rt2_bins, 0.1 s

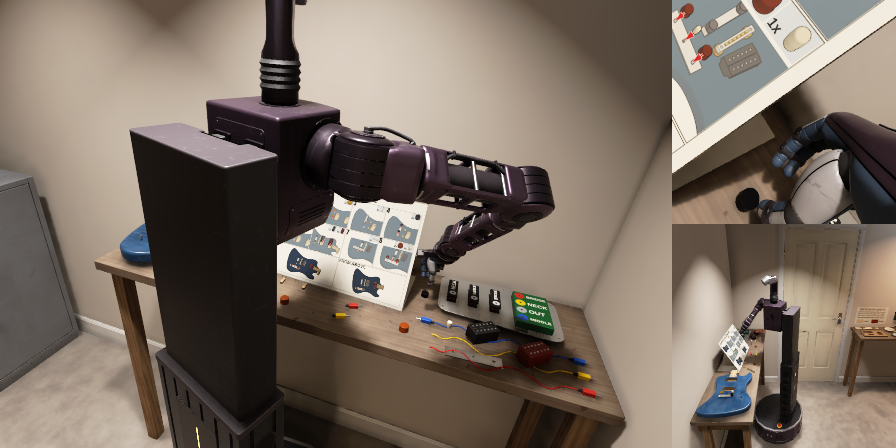R 493 -149 63, 0 0 -100, 77 64 0, 29, tips 12 19 104, 20 60 105, 5 60 105, -8 33 55, -18 33 50. Base. Camera -400 -476 657, 72 54 -44, 63 -78 7

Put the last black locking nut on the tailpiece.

0 128 128 126 128 128 128 164 128 128 128 128 128 128 128 128 128 128 128 128 128 128 128 128 128 128
